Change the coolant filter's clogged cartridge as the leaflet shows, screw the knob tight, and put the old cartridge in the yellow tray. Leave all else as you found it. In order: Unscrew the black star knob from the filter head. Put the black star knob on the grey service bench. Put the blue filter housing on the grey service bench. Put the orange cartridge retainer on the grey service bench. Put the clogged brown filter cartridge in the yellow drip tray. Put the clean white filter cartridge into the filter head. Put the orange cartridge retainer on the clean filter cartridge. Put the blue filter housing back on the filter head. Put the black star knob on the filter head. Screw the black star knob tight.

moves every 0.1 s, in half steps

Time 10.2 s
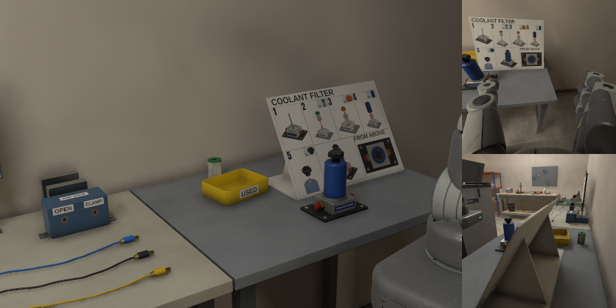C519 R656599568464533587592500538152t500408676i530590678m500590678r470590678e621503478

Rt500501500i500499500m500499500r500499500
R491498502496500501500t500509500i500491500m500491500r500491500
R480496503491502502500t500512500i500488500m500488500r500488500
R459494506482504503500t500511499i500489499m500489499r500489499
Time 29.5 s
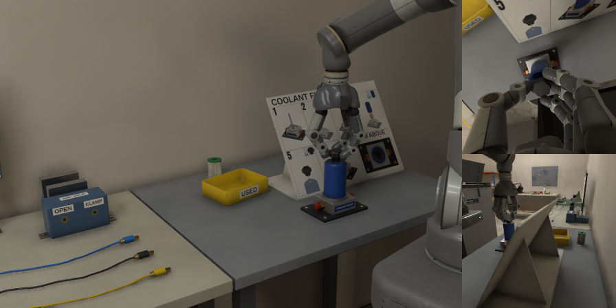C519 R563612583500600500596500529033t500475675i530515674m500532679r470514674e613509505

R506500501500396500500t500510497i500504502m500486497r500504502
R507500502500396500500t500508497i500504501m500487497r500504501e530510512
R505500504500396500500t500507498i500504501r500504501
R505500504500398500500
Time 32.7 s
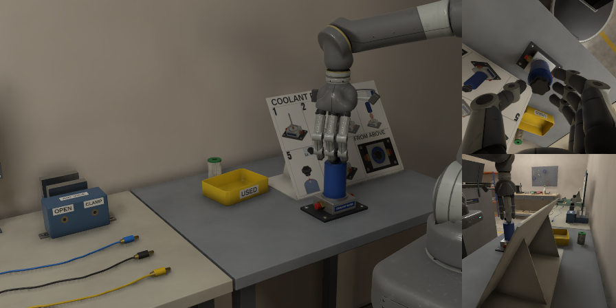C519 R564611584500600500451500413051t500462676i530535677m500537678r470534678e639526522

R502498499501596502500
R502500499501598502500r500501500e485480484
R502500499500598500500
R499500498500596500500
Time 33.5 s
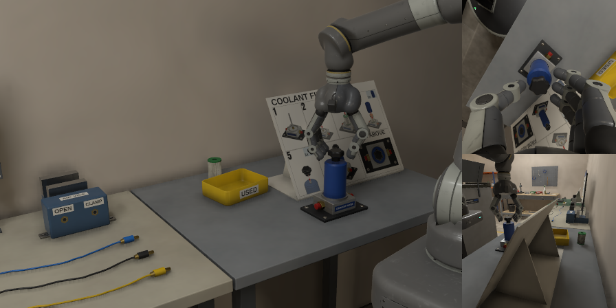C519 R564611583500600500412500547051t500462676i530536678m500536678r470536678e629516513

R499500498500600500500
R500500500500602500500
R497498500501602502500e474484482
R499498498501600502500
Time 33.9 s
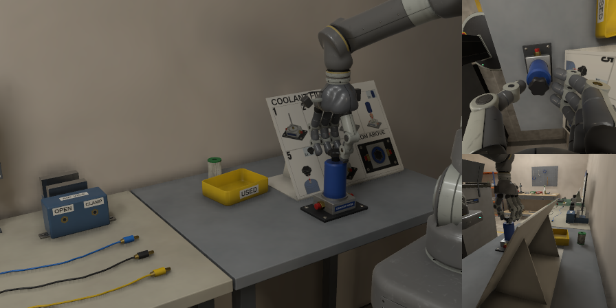C519 R564611583500600500471500596051t500462676i530536678m500536678r470536678e622513509

R500500500501600502500
R497500500500602500500e475488487
R497500500500600500500
R501500502501600502500
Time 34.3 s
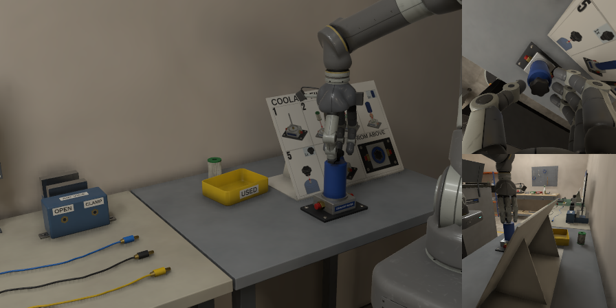C519 R564611583500600500548500588051t500462676i530536678m500536678r470536678e616510506

R500500500501602502500e480492487
R497498500500602500500
R500500503500600500500
R498500501500600500500e483496491
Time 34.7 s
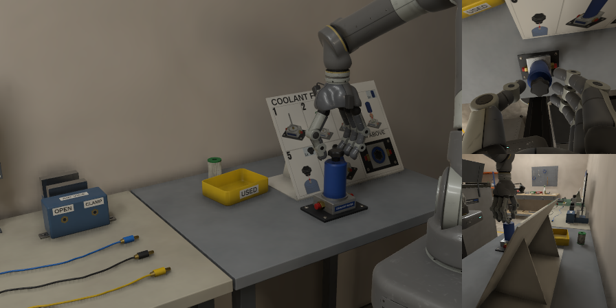C519 R563611583500600500596500528051t500462676i530536678m500536678r470536678e611508504

R500498500500600500500t500503500i500497500m500497500r500497500
R501500502502594499500t500511500i500488500m500488500r500488500
R501500502503580500500t500508500i500493500m500492500r500493500
R500500500501548502500t500506499i500497499m500497499r500497499e499498498
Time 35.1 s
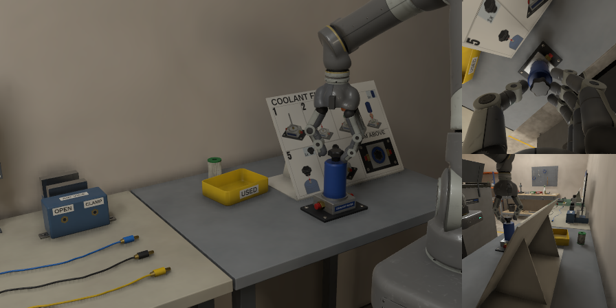C519 R564611584500600500591500458039t500469676i530528678m500531679r470528678e607507502

R499500498500516500500t500511496i500496498m500494498r500496498
Rt500519493i500492497m500490497r500492497
Rt500520492i500490497m500488496r500490497
Rt500520493i500490498m500484496r500490498
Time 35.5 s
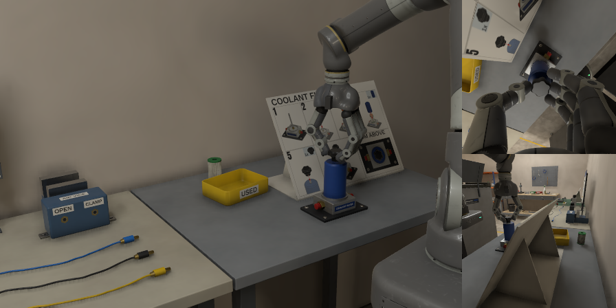C519 R563612584500600500587500451033t500475674i530522675m500531678r470522675e608508502

Ri500493499m500482496r500493499
R503498498500494500500
R503498498500466500500t500519494i500497500m500480496r500497500
R503498498500432500500t500518494m500480495
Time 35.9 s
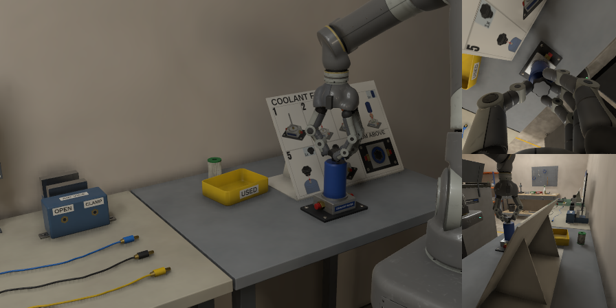C519 R563611584501600500592500462033t500476674i530515674m500532678r470515674e608508503

R503498498498410501500t500516494m500481495
R503500498498400501500t500514496i500502501m500484497r500502501e520504507
R504500499500398500500t500510497i500504501m500486497r500504501
R506500501500396500500t500507498i500505502m500487497r500505502e523506507
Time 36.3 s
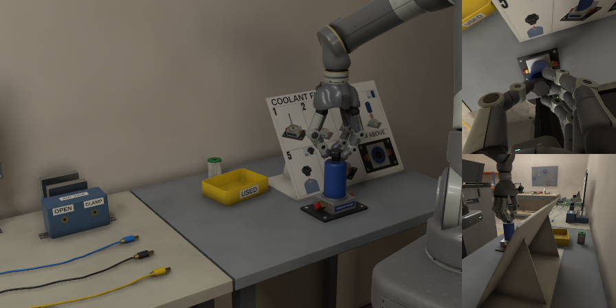C519 R563611583500600500594500533033t500475675i530515675m500531679r470516675e611508504

R506500501500396500500t500506498i500505501m500489497r500505501
R504500502500396500500t500505498i500504501r500504501e526508511
R504500502500396500500m500489498
R504500502500398500500t500509497i500500501m500488497r500500501
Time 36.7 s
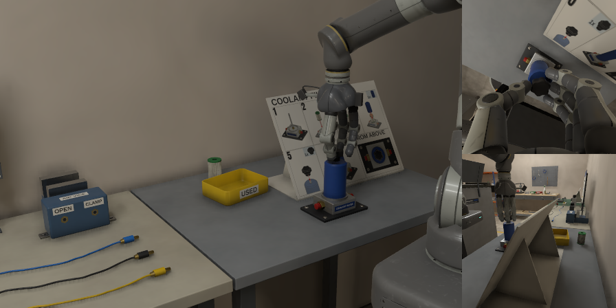C519 R564611583500600500543500590034t500473675i530520676m500530679r470521676e617510506

R502500503500398500500t500515496i500497500m500487497r500497500e531512517
R502500503499396498500t500516495i500496499m500487496r500496499
R504500505500396500500e530516520
R502500506500396500500t500513496i500499500m500487497r500499500
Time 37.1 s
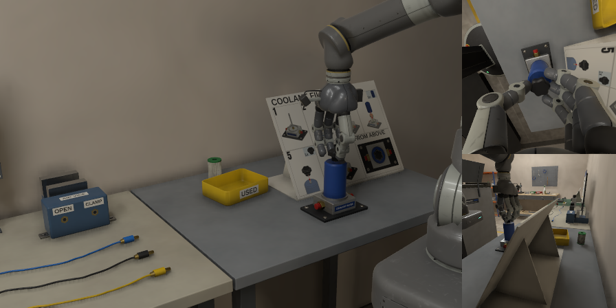C519 R564611582500600500466500594033t500473675i530517676m500530679r470518676e623512509

R502500506500396500500t500511497i500501500m500488497r500501500e531520521
R499500506500396500500t500510497i500502500m500489497r500502500
R499500506502396499500t500508498i500503501m500490498r500503501e530522522
R499500506502396499500
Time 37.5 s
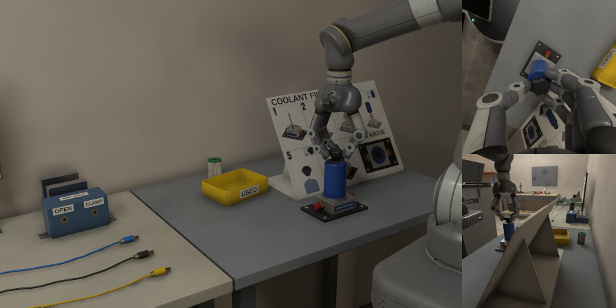C519 R564611583500600500409500542034t500473676i530519676m500530679r470519676e630517513

R499502506500396500500t500509497
R499502506500398500500e525524523
R496500505500400500500
R496500505500402500500
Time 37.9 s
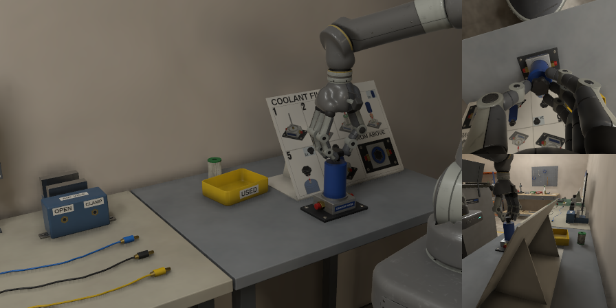C519 R565611583500600500406500466034t500473675i530520677m500530679r470520677e635521517

R495502504502402499500e519522521
R495500504502400499500t500508498
R495500504500400500500
R496502501499404498500e512520516
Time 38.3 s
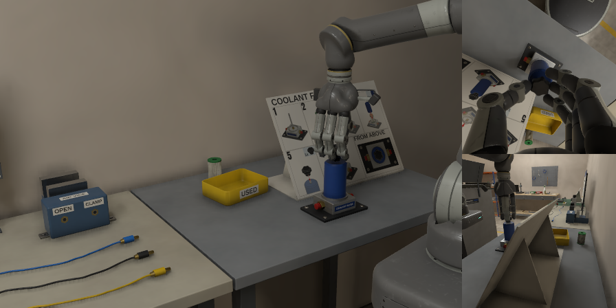C519 R564611583500600500455500411034t500473675i530520677m500530679r470520677e639525521

R496500501502410499500
R496500501500434500500t500504499m500495499
R497500500500470500500t500499500m500499500
Rt500498500i500502500m500501500r500502500
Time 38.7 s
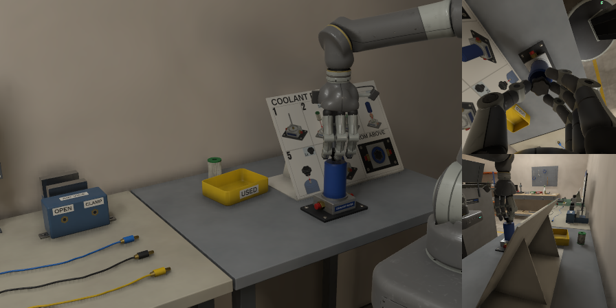C519 R564611584500600500501500400035t500473676i530520677m500531679r470520677e641528523

Rt500497500i500503500m500503500r500503500
R498502501500502500500t500496500i500505500m500504500r500505500
R498500501500504500500t500492500i500511501m500507500r500511501
R500500500500524500500t500492500i500512501m500505499r500512501
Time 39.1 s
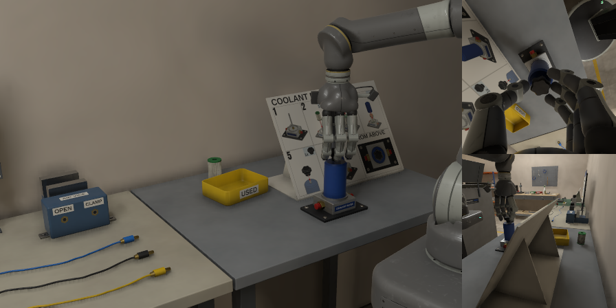C519 R564611584500600500500500400043t500468676i530525677m500535679r470526677e640528523

R502500499500554500500i500510501m500502499r500510501e496494495
R502500499500578500500i500506500
R503500500500590500500i500503500r500503500
R502498499500596500500m500499500e487484487
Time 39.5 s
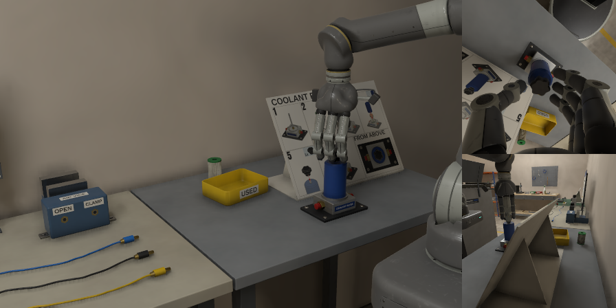C519 R564611584500600500447500415051t500462676i530535678m500537678r470535678e638525521

R500498500501596502500
R500500500501596502500
R500500497500596500500e482480483
R500500497500598500500
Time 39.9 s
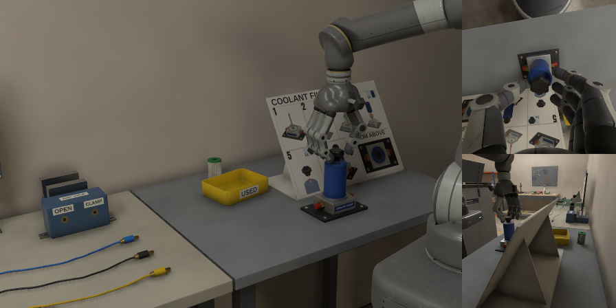C519 R564611583500600500403500474051t500462676i530536678m500536678r470536678e634521517

R500500500500598500500
R500500497500600500500e478482481
R499500498501600502500
R502500499501602502500
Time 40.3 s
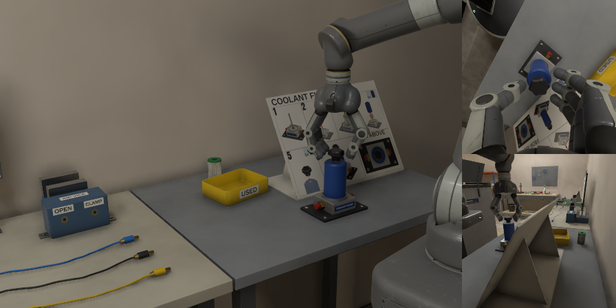C519 R564611583500600500413500550051t500462676i530536678m500536678r470536678e629516513

R499498498500602500500e474482482
R499498498500600500500
R500500500501600502500
R499500498501602502500e475486484
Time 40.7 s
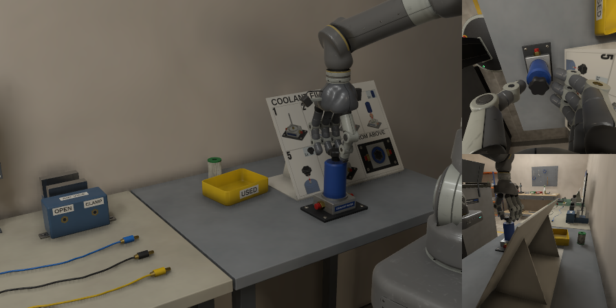C519 R564611583500600500475500597051t500462676i530536678m500536678r470536678e622512509

R497500500501600502500
R498500501501600502500
R497500500500602500500
R498498501500602500500e480492490
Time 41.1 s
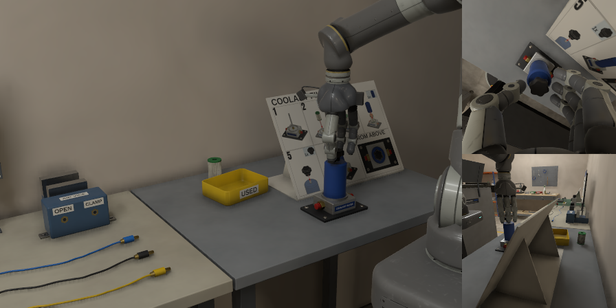C519 R564611583500600500551500586051t500462676i530536678m500536678r470536678e616510506

R498498501501600502500
R501500502501600502500
R500500500500602500500e481496492
R498500501500600500500
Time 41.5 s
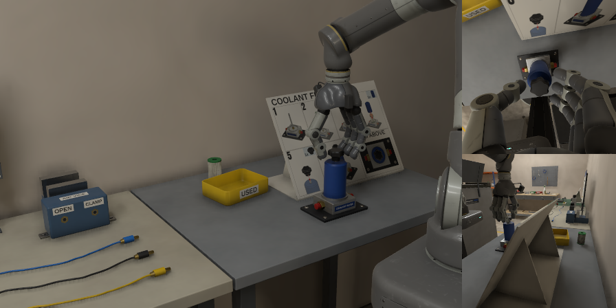C519 R563611583500600500597500524051t500462676i530536678m500536678r470536678e611508504

R501500502500598500500t500505500i500495500m500494500r500495500
R500500500500590500500t500512500i500488500m500488500r500488500e488496494
R498498501502574499500t500507499i500497500m500496499r500497500
R501500502502542499500t500502500i500498500m500499500r500498500
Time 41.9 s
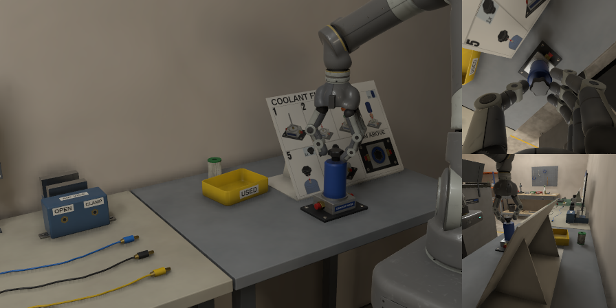C519 R564611583500600500590500457037t500470676i530528678m500530679r470529678e608508502

Rt500501500i500499500m500497499r500499500
R499500498500502500500t500510497i500493498m500491498r500493498
Rt500520494i500488497m500487497r500488497
Rt500524491i500487496m500484496r500487496
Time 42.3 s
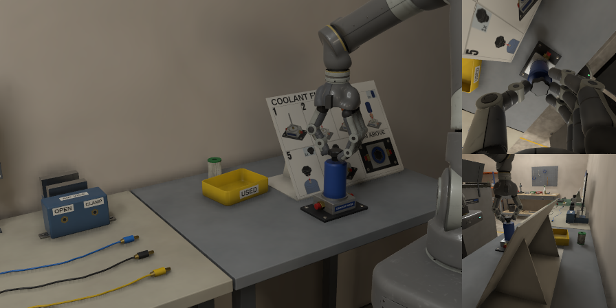C519 R564611583500600500587500451034t500473675i530524677m500530678r470524677e608507502

Rt500521492i500491498
Rt500520492i500494499m500481495r500494499
Rt500518493i500498500
R503498498501498502500t500516495i500500501m500482496r500500501
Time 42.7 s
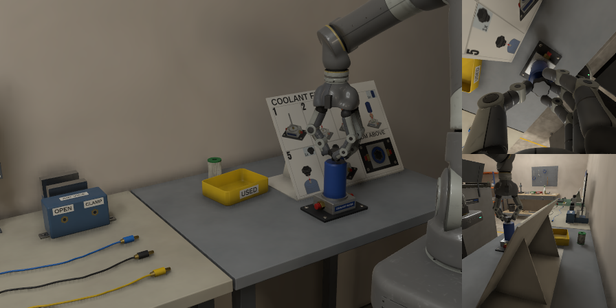C519 R563611584501600500587499451033t500475674i530514674m500531679r470515674e608508502

R503498498501480502500t500513496i500502501m500485497r500502501
R502500499500456500500t500511496i500503501m500486497r500503501
R502500499500430500500t500509497i500504501m500487497r500504501e515504506
R503500498500410500500t500507498i500504501m500489497r500504501
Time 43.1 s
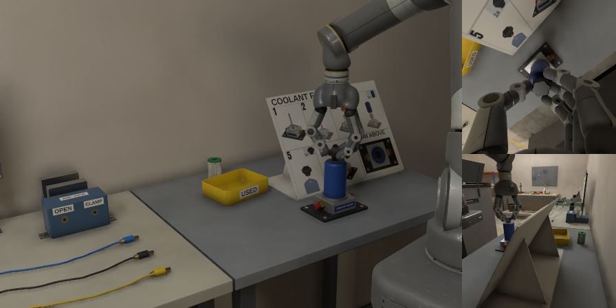C519 R563611583500600500598500482033t500475675i530517676m500531679r470517675e609508503

R503500498500402500500t500505498i500504501r500504501
R502500499500398500500t500506498m500489497r500503501e520506510
R503500500499398498500t500508497i500501500m500488497r500501500
R503500500499398498500t500511497i500499500m500487497r500499500
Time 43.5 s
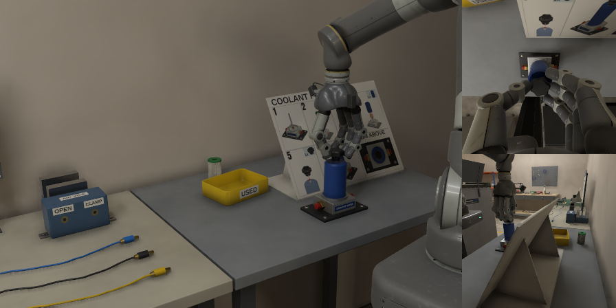C519 R563611583500600500583499556034t500473675i530520676m500530678r470521676e613509504

R503500500500398500500t500514496i500497500m500487497r500497500e527508512
R503500500500398500500t500515495i500497499r500497499
R502500503500398500500t500514496m500486497
R502500503499398498500t500512496e529514518
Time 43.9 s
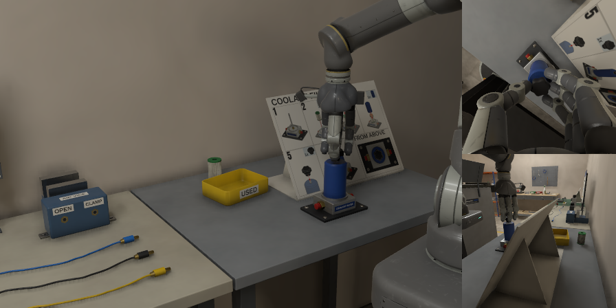C519 R564611582500600501517499598033t500474675i530518676m500530679r470518676e619510506

R504500505499400498500t500511497i500501501m500488497r500501501
R502500506500398500500t500509497i500502501r500502501
R501500504500398500500m500489497e531518521
R501500504500398500500t500508498i500502501r500502501
